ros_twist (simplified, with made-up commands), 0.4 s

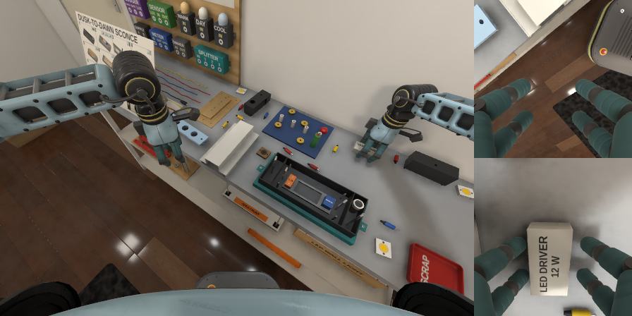R 537 -453 823, 0 0 -100, -86 51 0, 52, tips 19 -33 131, 19 34 131, -19 33 131, -19 -33 131. L 436 169 951, 4 0 -100, -95 -30 -4, 42, tips 18 29 131, 19 -29 131, -19 -29 131, -19 29 131. Base. Head 0 55. Camera 126 -1 1367, 57 0 -82, 0 -100 0

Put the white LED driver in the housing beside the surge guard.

right_twist: {linear: {x: 0.015, y: -0.010, z: 0.001}, angular: {x: 0.00, y: 0.00, z: 0.00}}
right_gripper: {position: 0.045}
right_thumb: {thumb_x: 0.000, thumb_y: 0.001, thumb_z: 0.003}
right_index: {index_x: 0.000, index_y: 0.001, index_z: 0.002}
right_middle: {middle_x: 0.000, middle_y: 0.005, middle_z: 0.003}
right_ring: {ring_x: 0.000, ring_y: -0.002, ring_z: 0.003}
left_twist: {linear: {x: 0.000, y: 0.000, z: 0.000}, angular: {x: 0.00, y: 0.00, z: 0.00}}
left_gripper: {position: 0.042}
left_thumb: {thumb_x: 0.000, thumb_y: 0.000, thumb_z: 0.000}
left_index: {index_x: 0.000, index_y: 0.000, index_z: 0.000}
left_middle: {middle_x: 0.000, middle_y: 0.000, middle_z: 0.000}
left_ring: {ring_x: 0.000, ring_y: 0.000, ring_z: 0.000}
cmd_vel: {linear: {x: 0.000, y: 0.000}, angular: {z: 0.000}}
head: {pan: 0.00, tilt: 0.00}
